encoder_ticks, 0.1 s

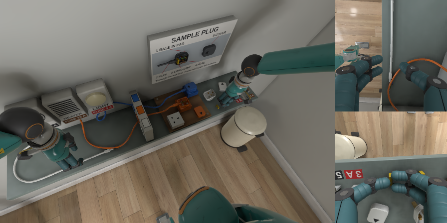R joints 105 67 -124 94 110 -51 -59, 474 -331 8, -1 0 -100, -6 100 0, 1, tips 0 -10 129, 12 8 131, -12 8 131. L joints 113 77 -117 109 -75 62 48, 430 304 89, -1 0 -100, 100 6 -1, 30, tips 0 24 146, 12 -23 147, -12 -23 147. Torso joints 481. Base. Camera 212 94 633, 43 -21 -88, -35 -93 5
3246,2814,639,3114,3294,1470,1378,1,0,-10,129,12,8,131,-12,8,131,3329,2926,721,3289,1195,2754,2595,30,0,24,146,12,-23,147,-12,-23,147,481,0,0,2048

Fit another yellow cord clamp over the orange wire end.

3246,2814,639,3114,3295,1470,1378,0,0,-8,128,12,6,129,-12,5,130,3329,2926,721,3289,1195,2754,2595,29,0,24,146,12,-22,147,-12,-23,147,481,0,0,2048
